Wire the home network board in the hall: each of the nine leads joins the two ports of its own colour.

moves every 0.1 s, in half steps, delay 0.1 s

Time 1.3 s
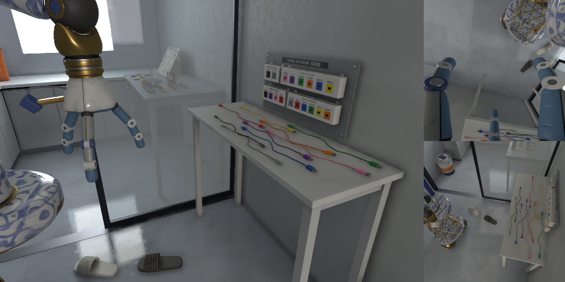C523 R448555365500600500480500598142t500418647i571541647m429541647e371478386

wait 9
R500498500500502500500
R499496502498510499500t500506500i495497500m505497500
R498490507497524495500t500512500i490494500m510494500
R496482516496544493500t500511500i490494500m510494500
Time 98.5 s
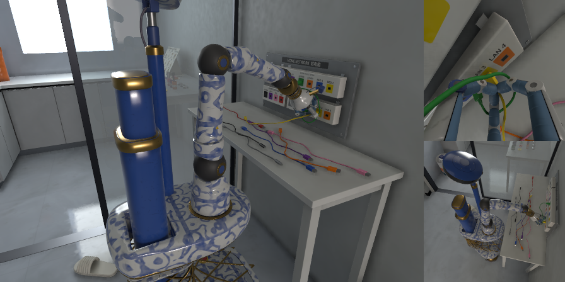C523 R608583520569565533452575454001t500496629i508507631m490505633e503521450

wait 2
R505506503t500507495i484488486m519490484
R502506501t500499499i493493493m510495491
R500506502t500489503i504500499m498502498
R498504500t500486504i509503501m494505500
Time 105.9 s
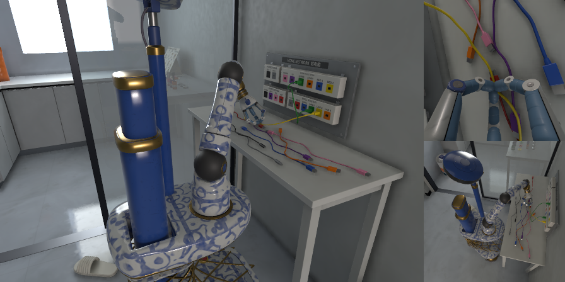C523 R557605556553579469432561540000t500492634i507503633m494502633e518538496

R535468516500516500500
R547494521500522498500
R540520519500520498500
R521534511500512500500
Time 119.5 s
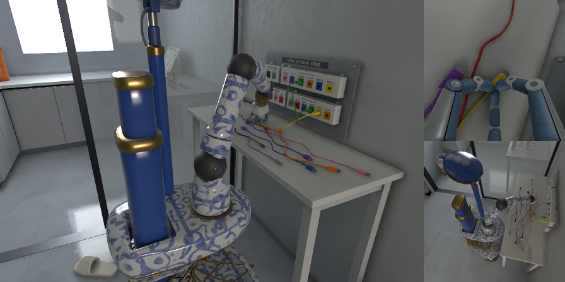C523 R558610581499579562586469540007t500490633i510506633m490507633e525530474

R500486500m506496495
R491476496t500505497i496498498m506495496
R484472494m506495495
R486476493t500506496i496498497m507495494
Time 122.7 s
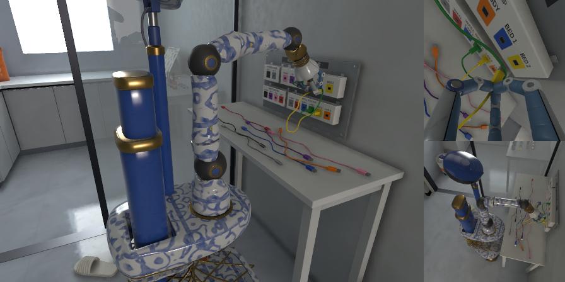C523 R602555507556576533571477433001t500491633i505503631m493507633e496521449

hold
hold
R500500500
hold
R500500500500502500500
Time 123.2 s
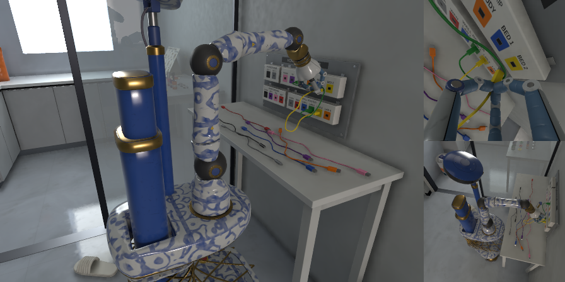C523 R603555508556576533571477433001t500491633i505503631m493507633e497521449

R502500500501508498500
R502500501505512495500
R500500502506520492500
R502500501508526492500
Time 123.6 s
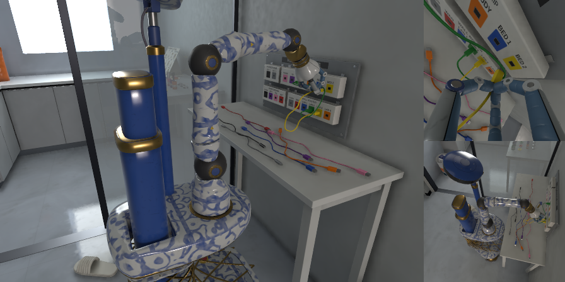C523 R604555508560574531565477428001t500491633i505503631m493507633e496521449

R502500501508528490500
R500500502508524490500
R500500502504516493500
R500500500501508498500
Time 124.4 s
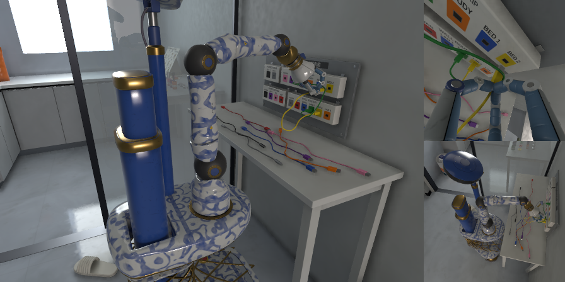C523 R604555508571568521547477415001t500491633i505503631m493507633e493522449

hold
hold
hold
hold
hold
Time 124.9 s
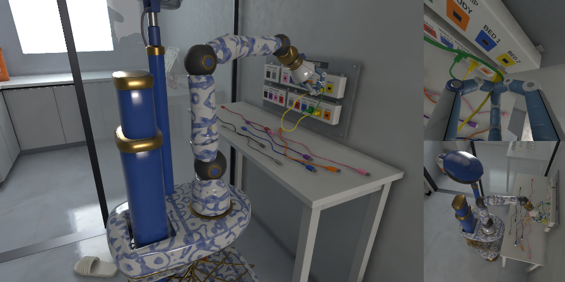C523 R604555508571568521547477415001t500491633i505503631m493507633e493522449

hold
hold
hold
hold
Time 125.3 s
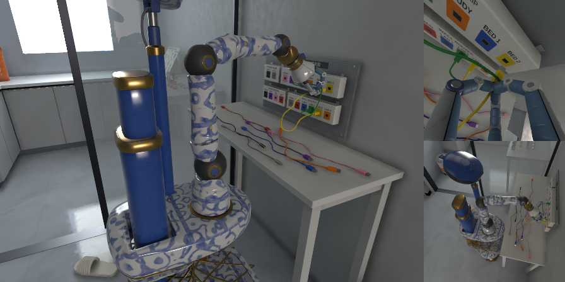C523 R604555508571568521547477415001t500491633i505503631m493507633e493522449

hold
hold
R504500499502496501500
R508498500504490501500
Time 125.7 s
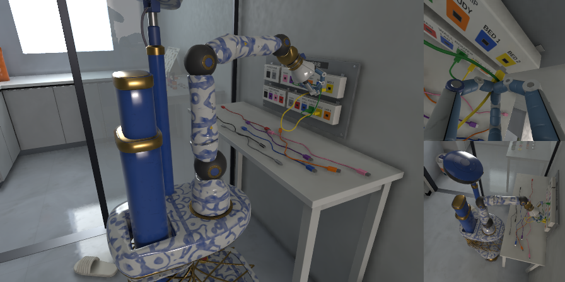C523 R604555508570568521547477415001t500491633i505503631m493507633e493522449

R513498503504490499500
R514498505502494500500
R516500506
R516500506500498500500
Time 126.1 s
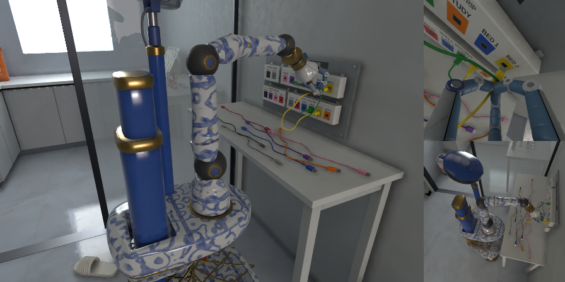C523 R607555509569567526552479417001t500491633i505503631m493507633e494521449

R512500505
R509500504502500500500i494497496
Rt500508495m510493492
R508500500t500509494i492496495m511492491
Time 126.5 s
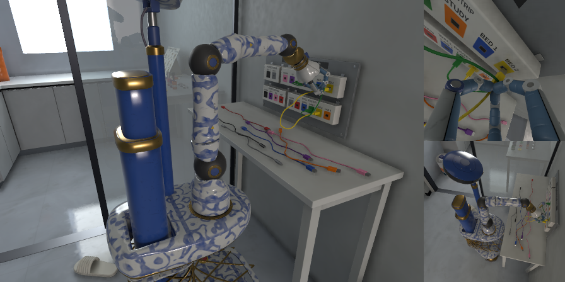C523 R608555510569567527553480417001t500490633i505503630m492506633e496521450

Rt500510493i492496494
hold
hold
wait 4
R503502497
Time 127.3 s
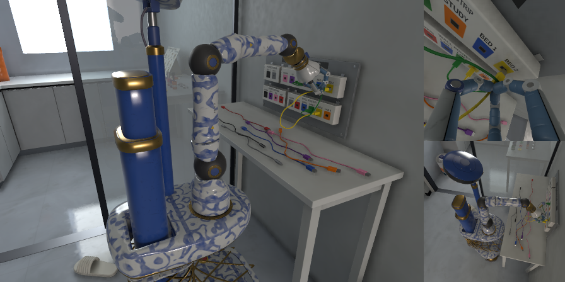C523 R608555510569567527553480417001t500490633i505503630m492506633e496521450

R497502495
R490500492
R483498492t500508495i494496496m510493492
R486500493t500507495i495497497m508494493
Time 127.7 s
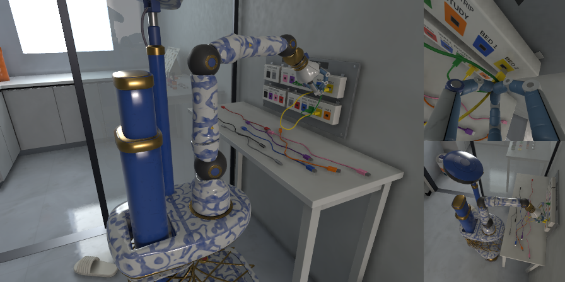C523 R607555509569567527553480417001t500491633i505503630m492506633e495521449

R493500496
hold
hold
hold
R500498502500492498500
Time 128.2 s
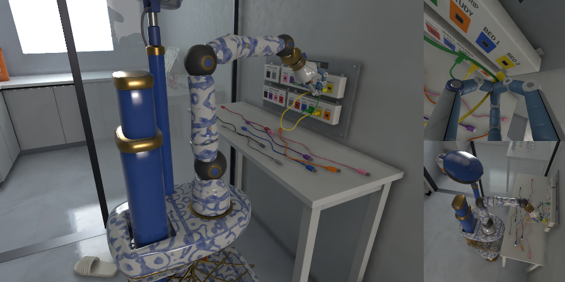C523 R605555508569567527553480417001t500491633i505503630m492506633e493522449

R503498503498484499500
R505498505498482499500
R508500506500484498500
R512500507500490498500
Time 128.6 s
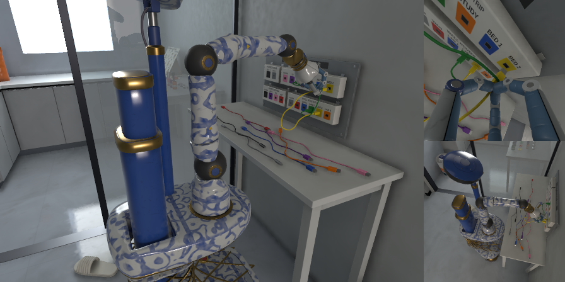C523 R606555509567567532559478423001t500491633i505503630m492506633e494521448

R514500507
R512500505
R507500502502500500500t500508495m509493493
Ri494496496m510493492
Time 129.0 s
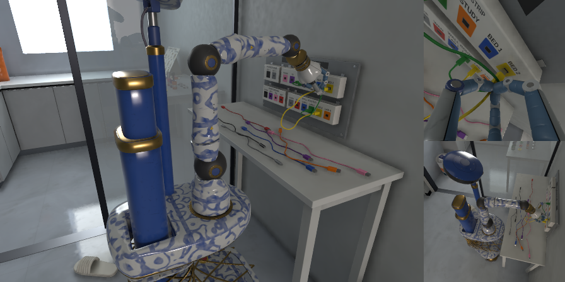C523 R608555510566566535563477425001t500491633i505503630m492506633e496521449

R507500502t500509494i493496495m511492491
Rt500510494i492495494m512492490
R507502502
hold
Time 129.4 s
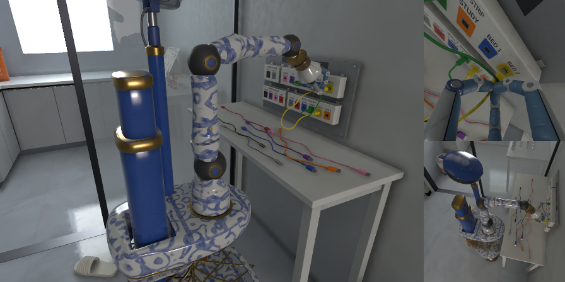C523 R608555510566566536563478425001t500491633i505503630m492506633e496521449

hold
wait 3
R502502501
R496502499
R488502495
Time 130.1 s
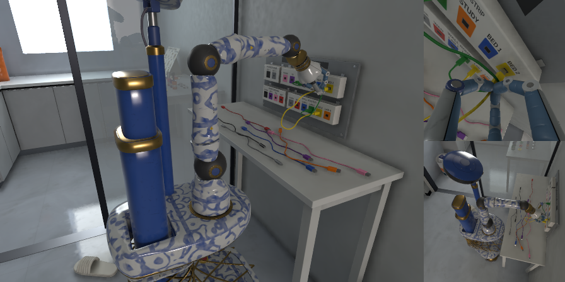C523 R608555510566566536563478425001t500491633i505503631m492507633e496521448

R483500492t500508494i493496495m510492492
R486498493t500507495i495497496m508493493
hold
R498500499
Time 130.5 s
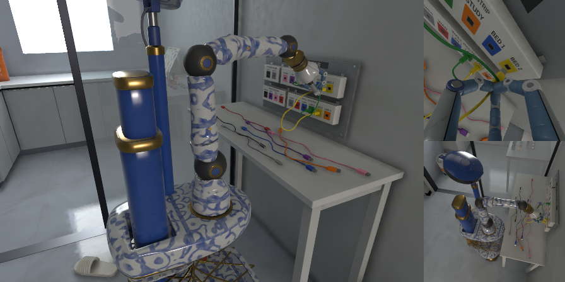C523 R605555509566566536563478425001t500491633i505503631m492507634e493522447

hold
hold
hold
R504498501
R509498502498502499500
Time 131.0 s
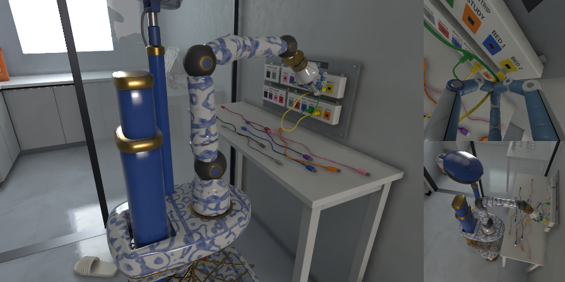C523 R605555509566566536563478425001t500491633i505503631m492507634e492522447

R509498502
R509498504500502498500
R511498503
R514500505
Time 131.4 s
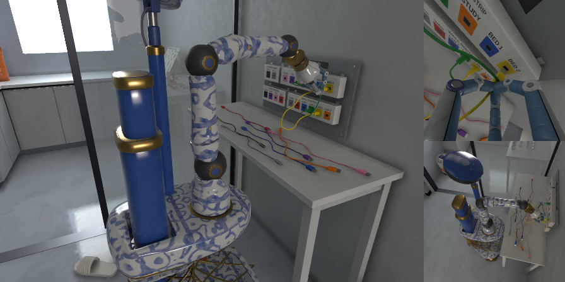C523 R607555510567566534561477425001t500491633i505503631m492507634e494521448

R512500505
R509500504
Rt500508495i494496496m509493493
Rt500509494i493496495m510492491
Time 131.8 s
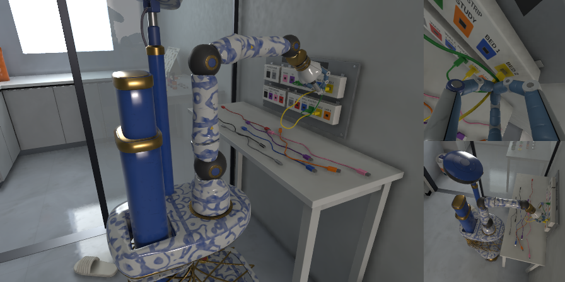C523 R609555511567566534561477425001t500491633i505503631m492507634e496521449

Ri492495494m511492490
Rt500510493m512491490
hold
R507502502
R511502503
R514502505
R514500505
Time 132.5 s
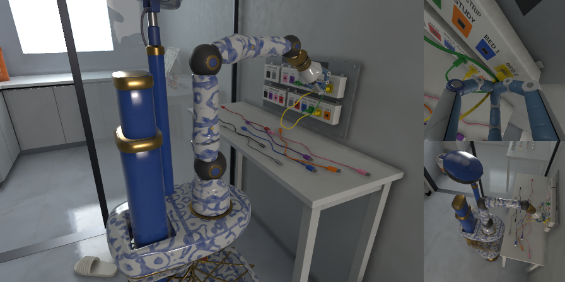C523 R610555511567566534561477425001t500491633i505503631m492507634e497521449

R516500506
R516502506
R516504506
R518504508
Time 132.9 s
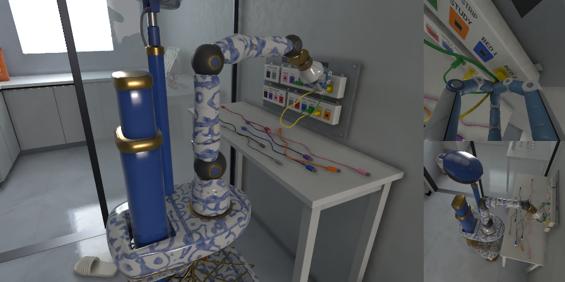C523 R611555511567566534561477425001t500491633i504503630m492506634e498521450

R521504509
R523506511
R523506511
hold
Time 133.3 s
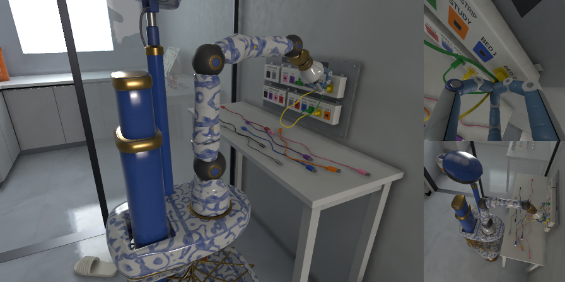C523 R611555511567566534562477425001t500490632i504503630m492506633e499521450

R514502507
R507502502
R505502503
hold
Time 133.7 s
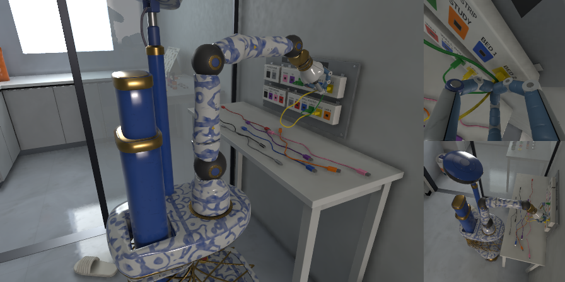C523 R611555511567566534561476425001t500490633i504503630m492506633e499521450

R507502502
hold
Rt500510494m512492490
R504502501t500506496i496497497m508494493
R502502501t500500498i503501500m501498496
R502502500t500495499i508504502m496501499
R498500499t500495500i508505503m495501500
R484496494498498500500t500495501i508505504m495501501
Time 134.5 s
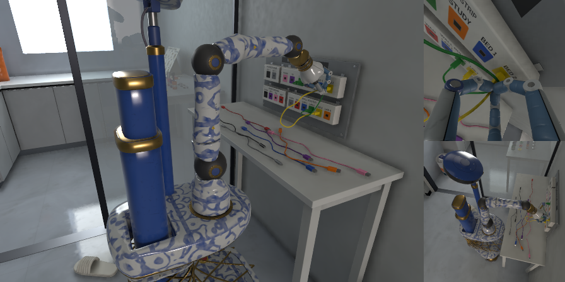C523 R611555511567566534561477425003t500489632i506503630m491506632e498521450

R467492486499494502500i506504502
R442490473494484510500t500499500i503501501m499500500
R419492467490472517500i500500499
R414500470485462520500
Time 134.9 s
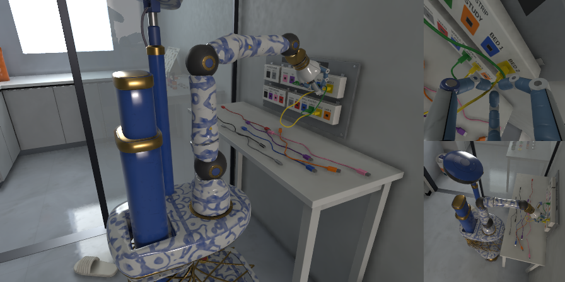C523 R604554508564568536566477429016t500485633i514508633m487507633e493522447

R419510475483454521500i498499500
R426524484482448517500t500501500
R428534491484442512500
R430546501485438508500
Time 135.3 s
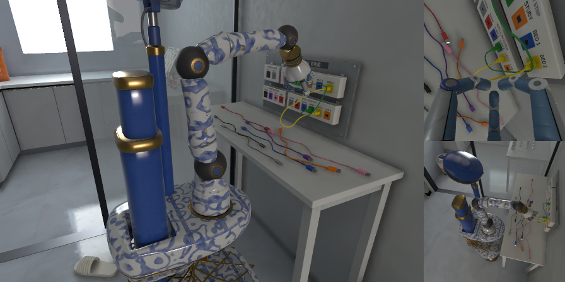C523 R586556503542579545587479456014t500485633i513508633m487507633e487522442

R434554506487436505500
R436560510490434502500
R437564514492432500500
R443566519494432500500
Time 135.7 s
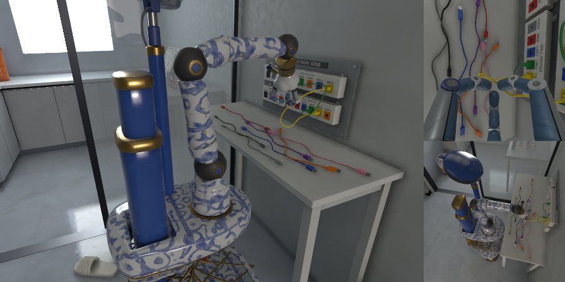C523 R571567504517584551598479501013t500486632i513507633m487507633e486523439

R450570523498434499500
R460578529501434498500
R474582537506434499500
R508582549510436499500
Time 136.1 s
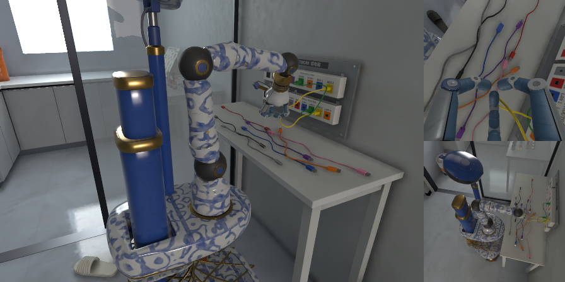C523 R560582509493585552585478548013t500486632i513507633m487507633e491522439

R541576558515440500500
R565552554515448500500
R569524545511458501500
R557506529506472500500
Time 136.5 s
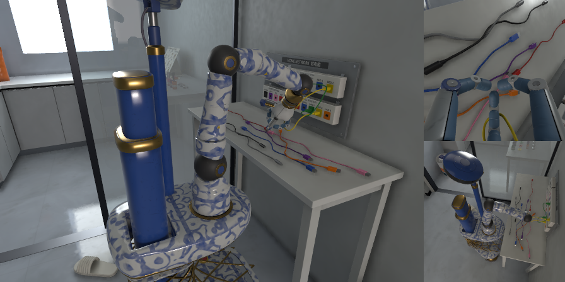C523 R565597520470580551557472577013t500486632i513507633m487507633e513523457

R538500519504484499500
R518496508503492497500
R509498504
hold
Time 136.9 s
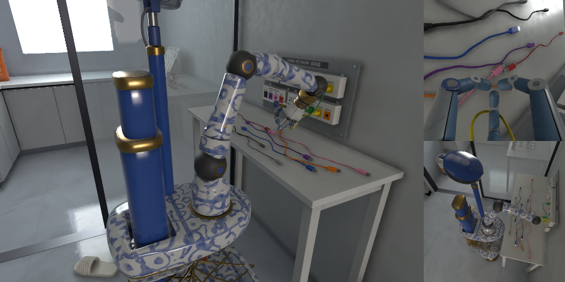C523 R574598525462579549545470584013t500486632i513507633m487507633e524527466

R502500500500500500500
R500498500
hold
hold
hold
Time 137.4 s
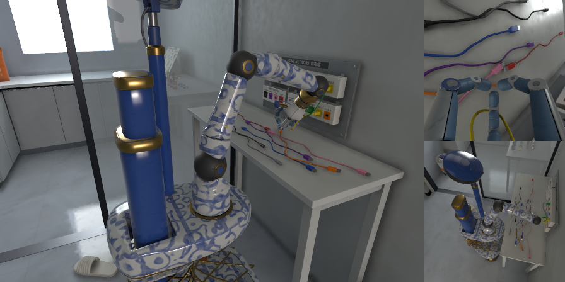C523 R574598525463579549544469584013t500486632i513507633m487507633e525527466

R493506506t500499500
R487514514500502500500
R482522519500504500500
R479524522500506500500
R481524521
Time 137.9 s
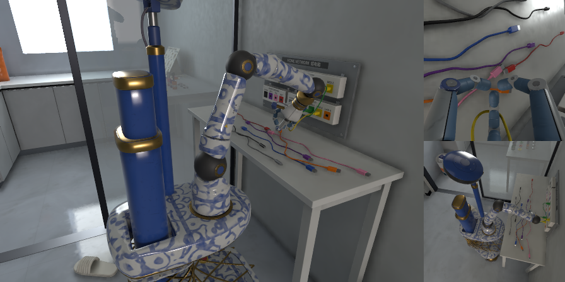C523 R572601528463579549546469583014t500485633i513507633m487507633e524527466

R485520516500504500500m500501500
R492520510
R493520506
R495520505
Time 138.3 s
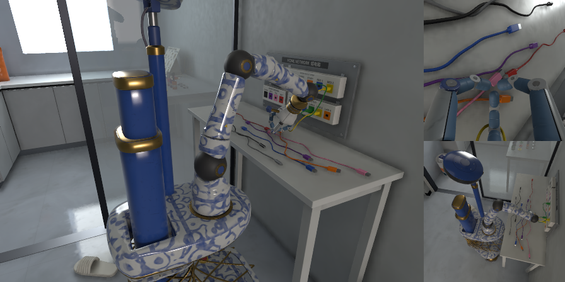C523 R569605531465579550548469582014t500485633i513507633m487508633e523527466

R495516505m501500499
Rm501499499
R499504502
hold
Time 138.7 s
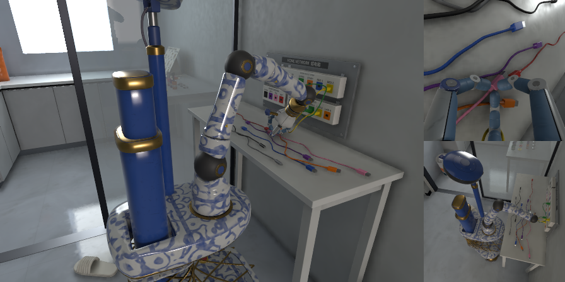C523 R568608532465579551548469582014t500485632i513507633m487509632e523527467

hold
R497506503t500501500i499499500
R497508505t500505500i495497499m504497500
hold
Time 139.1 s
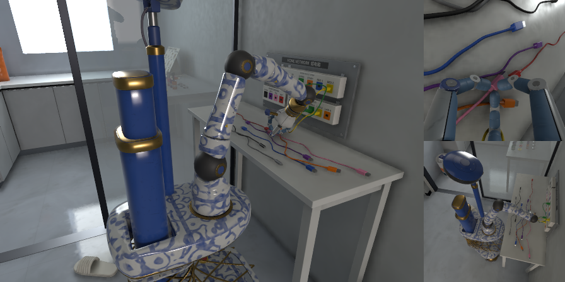C523 R568608532465579550548469582014t500485632i512507633m487508632e523527467

R497508505t500505500i495497499
Rt500504500i496498500m504497500
Rt500504500i496498500m504496500
R499504504t500502498i497498498m504496497
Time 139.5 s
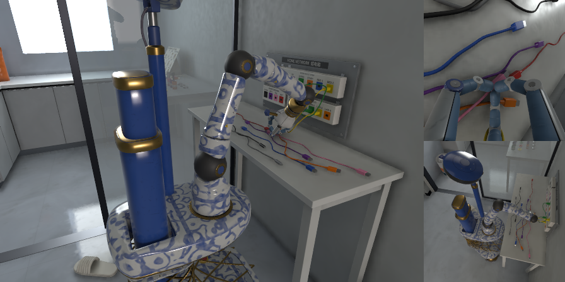C523 R568609532466579550548469582005t500490633i507504632m490508633e523527467

R499500504t500504497i495497496m506495495
R497494503t500505497i494497496m507494495
R496486501t500506497i495497497m507494495
R491478498i495497497m507494495
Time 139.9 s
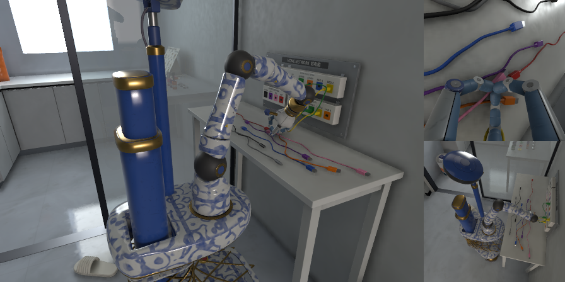C523 R568608533465579550548469582002t500491633i505503631m491507633e523527467

R484472494t500506496i494496496m508494494
R486476493t500507495i493496495m508493493
R493482496t500508495i493496494m509493492
Ri492495494m510492492
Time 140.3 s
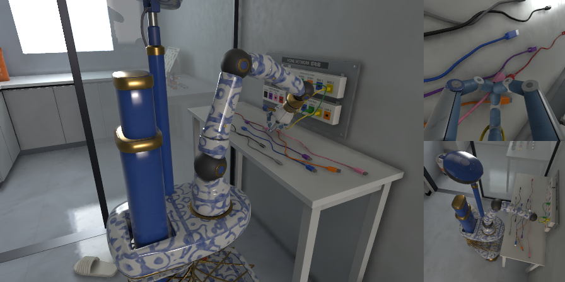C523 R565603532465579550548469582001t500491633i505503632m492507633e520525464

hold
R500500500t500509493i491494492m511491490
hold
R498500499500502500500
